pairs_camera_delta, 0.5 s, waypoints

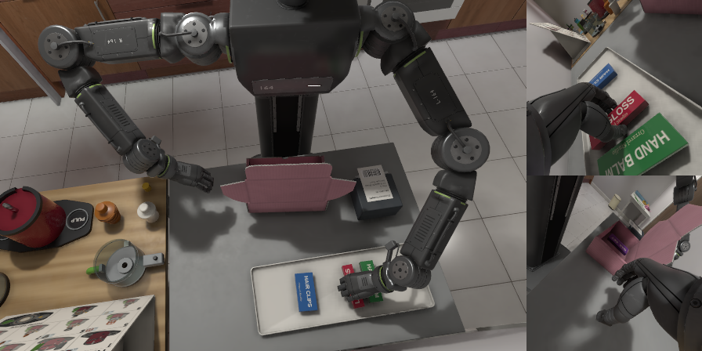R -195 20 979, 5 46 88, 100 -3 -4, 58, tips 13 4 104, 17 74 105, 3 74 105, -11 75 102, -23 77 91. L 247 302 920, 6 46 89, 99 -11 0, 24, tips 14 -21 104, 18 -58 105, 3 -57 105, -11 -55 102, -23 -54 92. Base. Camera 982, -5 -47 -88

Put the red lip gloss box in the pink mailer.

R: position x=+0 y=+0 z=+0 rotation rx=+0.0 ry=+0.0 rz=+0.0 grip=-1 thumb thumb_x=+0 thumb_y=+0 thumb_z=+0 index index_x=+0 index_y=+0 index_z=+0 middle middle_x=+0 middle_y=+0 middle_z=+0 ring ring_x=+0 ring_y=+0 ring_z=+0 little little_x=+0 little_y=+0 little_z=+0 | L: position x=+1 y=-11 z=-20 grip=-15 thumb thumb_x=+0 thumb_y=-12 thumb_z=-3 index index_x=+0 index_y=+7 index_z=-2 middle middle_x=+0 middle_y=+4 middle_z=-1 ring ring_x=+0 ring_y=+2 ring_z=-1 little little_x=+0 little_y=+0 little_z=+0
